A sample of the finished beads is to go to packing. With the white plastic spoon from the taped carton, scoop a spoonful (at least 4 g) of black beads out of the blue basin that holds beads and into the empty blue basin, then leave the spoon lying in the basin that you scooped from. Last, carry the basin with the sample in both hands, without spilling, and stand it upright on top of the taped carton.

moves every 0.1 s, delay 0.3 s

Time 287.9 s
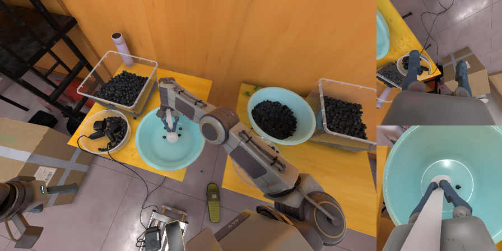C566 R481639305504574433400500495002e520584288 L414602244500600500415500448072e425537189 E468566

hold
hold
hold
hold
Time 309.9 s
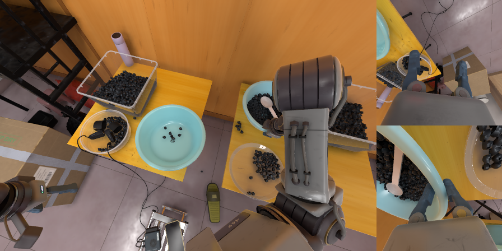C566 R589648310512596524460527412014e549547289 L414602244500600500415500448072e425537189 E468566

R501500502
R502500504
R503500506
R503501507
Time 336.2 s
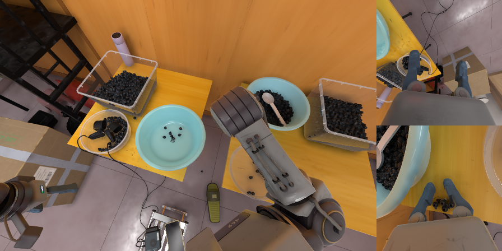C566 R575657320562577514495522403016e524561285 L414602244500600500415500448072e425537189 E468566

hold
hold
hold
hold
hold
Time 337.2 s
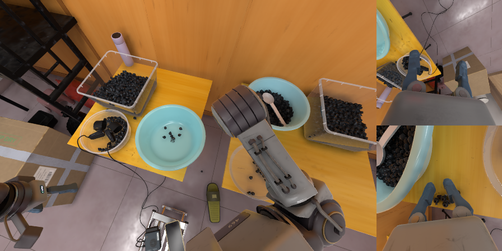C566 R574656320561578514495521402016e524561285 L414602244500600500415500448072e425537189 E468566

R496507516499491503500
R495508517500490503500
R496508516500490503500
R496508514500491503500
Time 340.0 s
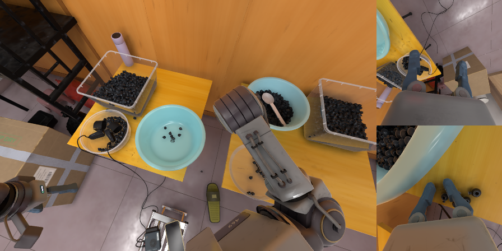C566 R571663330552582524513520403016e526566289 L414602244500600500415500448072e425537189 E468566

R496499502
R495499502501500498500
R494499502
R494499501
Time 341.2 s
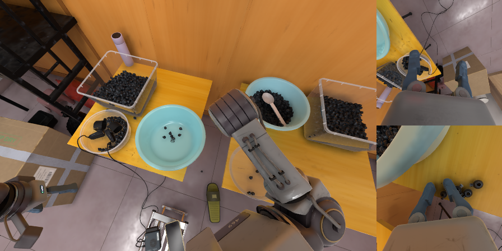C566 R567663331554580525514520403016e523567287 L414602244500600500415500448072e425537189 E468566

R501503500
R502503499
R504503499
R505503499
R507503499
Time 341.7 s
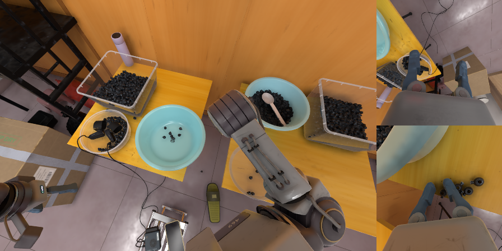C566 R567663331554580525514520403016e523567287 L414602244500600500415500448072e425537189 E468566

R509503499
R510503498
R511503498
R511503498
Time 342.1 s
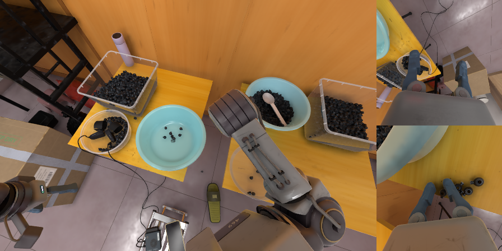C566 R567663331554581525514520403016e524567287 L414602244500600500415500448072e425537189 E468566

R512503498
R512503497
R512503497
R511503498
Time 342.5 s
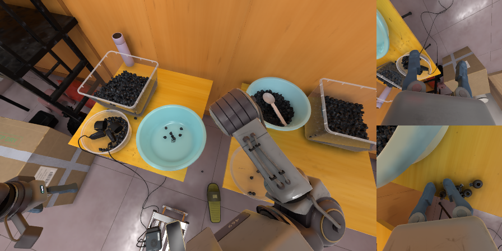C566 R569663330553581524514520403016e525567288 L414602244500600500415500448072e425537189 E468566

R510503498
hold
R507501500
R506499499
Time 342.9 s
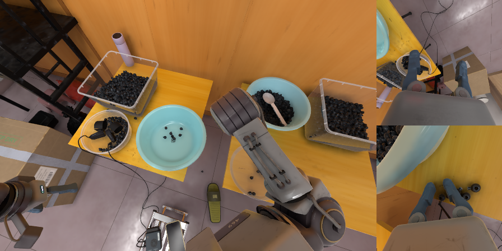C566 R570663330553581524514520403016e525566288 L414602244500600500415500448072e425537189 E468566

R505496498
R504493495500502499500
R502491493501503499500
R502491488501505499500
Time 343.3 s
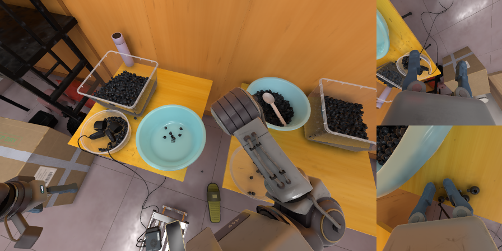C566 R571663329554581524514520403016e525566288 L414602244500600500415500448072e425537189 E468566

R504491485501505498500
R505492483500506498500
R505492484500506498500
R504494487500505498500
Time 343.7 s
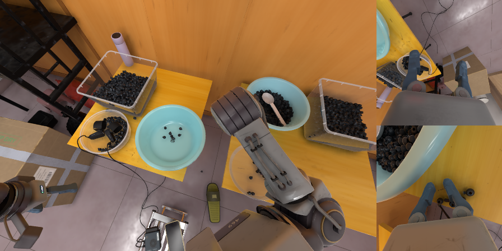C566 R572660327555580523511521403016e524564286 L414602244500600500415500448072e425537189 E468566

R503496490500504499500
R502498494500502499500
hold
hold
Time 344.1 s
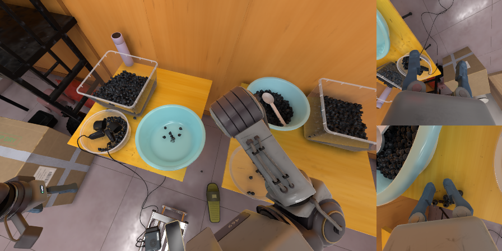C566 R573658322558579520505521402016e523562285 L414602244500600500415500448072e425537189 E468566

hold
hold
hold
hold
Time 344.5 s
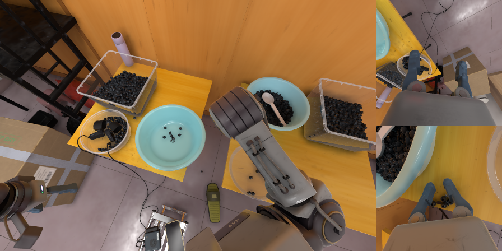C566 R574657321559578519504521402016e523561284 L414602244500600500415500448072e425537189 E468566

hold
R499500500500500500508
R497500502
R494500504
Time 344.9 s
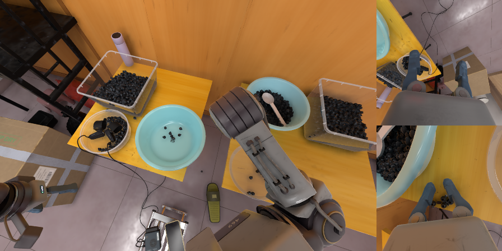C566 R574657321559578519504521402016e523561284 L414602244500600500415500448072e425537189 E468566

R488499508500500501500
R483499512500501501500
R479499515
R477499517500501501500
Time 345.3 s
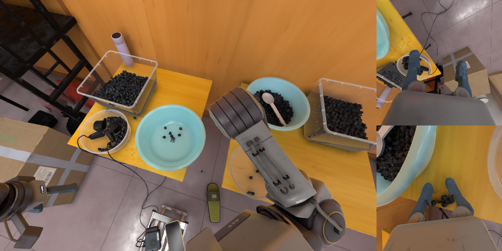C566 R573657321559578519504521402024e522562284 L414602244500600500415500448072e425537189 E468566

R476499517
R476499517500500502500
R478501516
R480503514499500502500
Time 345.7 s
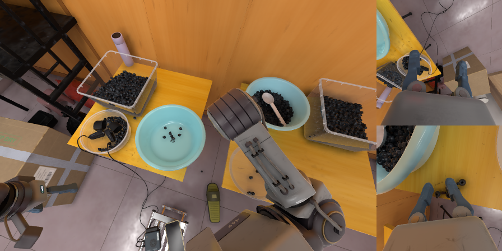C566 R566657326558579519503521402024e521562284 L414602244500600500415500448072e425537189 E468566

R484507511
R489510508500501501500
R494513505
R498513503
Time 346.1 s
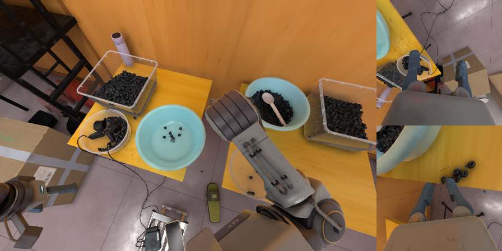C566 R559657331557580518502520402024e521564284 L414602244500600500415500448072e425537189 E468566

R501511501
R503507500
R505504499
R506502498
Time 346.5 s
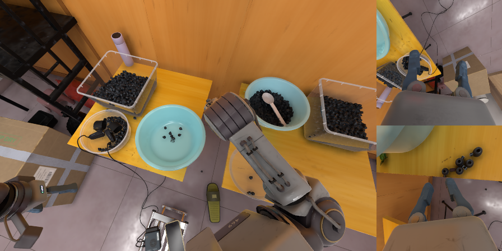C566 R557661333557580518501520402024e521568286 L414602244500600500415500448072e425537189 E468566

R507501498
R507500498
R506500499
R506500499
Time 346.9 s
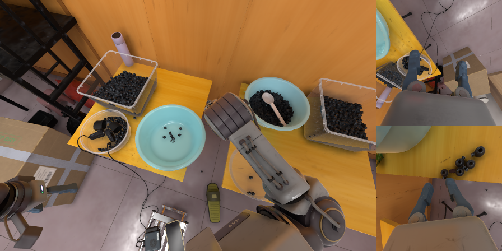C566 R558663333557580518502520402024e521568286 L414602244500600500415500448072e425537189 E468566

R506500498
R507500498
R507500498
R507500499
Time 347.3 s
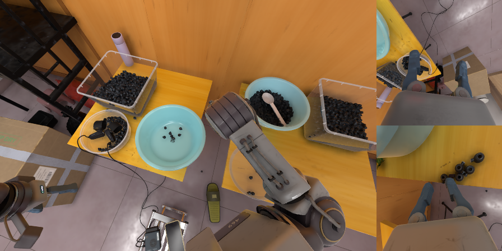C566 R560663332557580518502521402024e522568287 L414602244500600500415500448072e425537189 E468566

R506500499
R506500498
R506501498
R506501498
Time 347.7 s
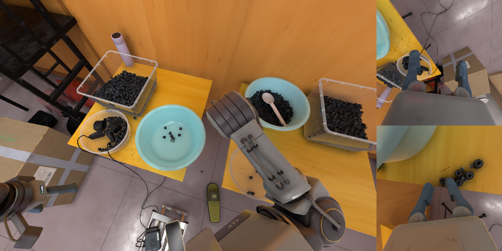C566 R562662332557580518502521402024e523568287 L414602244500600500415500448072e425537189 E468566

R506501499
R506500499
R507500500
R508500500
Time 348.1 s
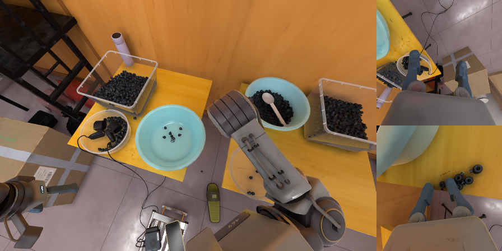C566 R564663331557580518502520402024e523567287 L414602244500600500415500448072e425537189 E468566

R507500500
R506500499
R506500499
R506500498
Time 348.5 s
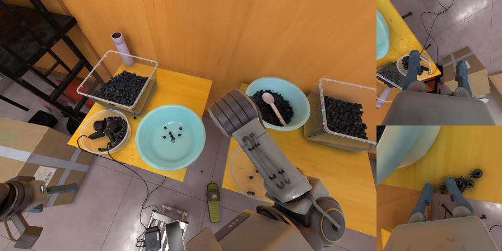C566 R566662331557580518501520402024e524567288 L414602244500600500415500448072e425537189 E468566

R507500498
R506500498
R506500499
R506500499
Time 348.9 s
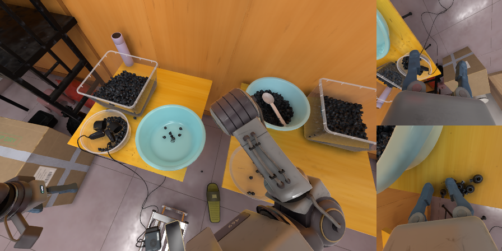C566 R568662331557580518502520402024e525567288 L414602244500600500415500448072e425537189 E468566

R506500499
R507500498
R506500498
R506500498
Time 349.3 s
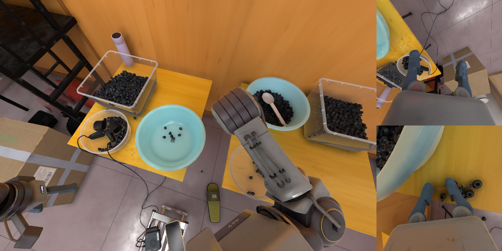C566 R570663330557580518502520402024e525567289 L414602244500600500415500448072e425537189 E468566

R505500499
hold
R502499500
R500498500
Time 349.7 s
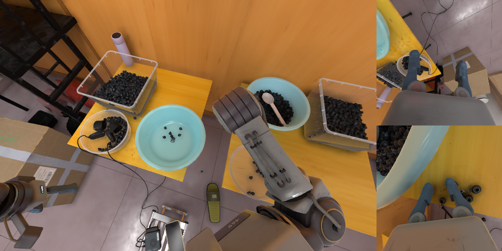C566 R572663330557580518502520402024e526567289 L414602244500600500415500448072e425537189 E468566

R500496499
R500494498
R500492495500500499500
R501491492
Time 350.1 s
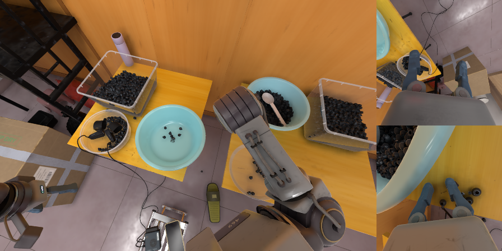C566 R573662330557580518502521402024e526566289 L414602244500600500415500448072e425537189 E468566

R501491488500499498500
R501491486
R501492484500499498500
R502492485501500498500
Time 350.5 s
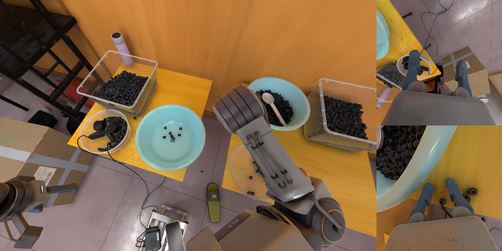C566 R573660328557580518502521402024e525564288 L414602244500600500415500448072e425537189 E468566

R502494487
R502496491
R501498495500500499500
hold
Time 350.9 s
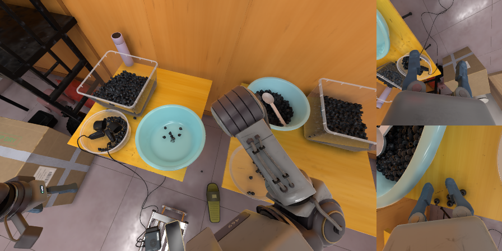C566 R573657323559579519503521402024e523561285 L414602244500600500415500448072e425537189 E468566

hold
hold
hold
hold
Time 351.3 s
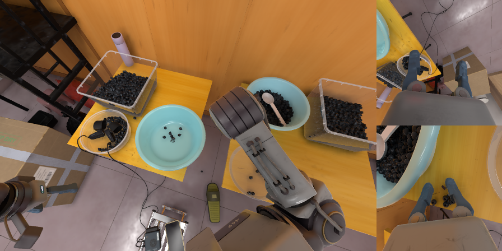C566 R574656321560578519503521402024e523561284 L414602244500600500415500448072e425537189 E468566

hold
hold
hold
hold
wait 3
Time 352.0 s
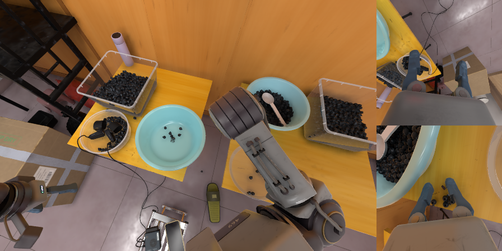C566 R574656321560578519503521402024e523561284 L414602244500600500415500448072e425537189 E468566

R500501500
R500503501499499501500
R500507502
R500509503499498501500
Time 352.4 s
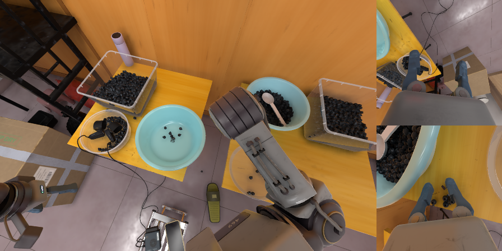C566 R574656321560578519503521402024e523561284 L414602244500600500415500448072e425537189 E468566

R501511503499498501500
R501511503499498501500
R500510503
R500509503
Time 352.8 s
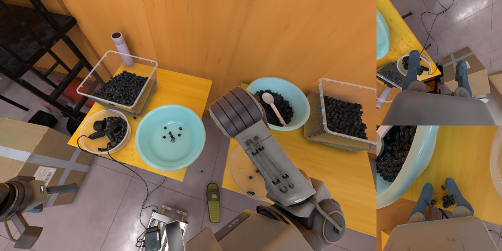C566 R574659322559579519505520402024e523563285 L414602244500600500415500448072e425537189 E468566

R499507503
R499505503
R499503503
R498501504
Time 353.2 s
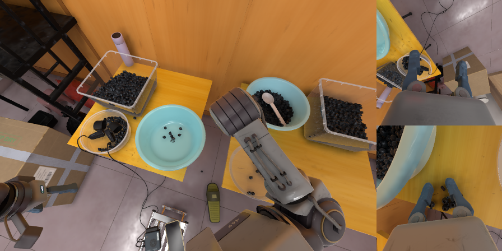C566 R574662323558579519506520402024e524565287 L414602244500600500415500448072e425537189 E468566

R498500504
R498499504
R499499504
R499499504
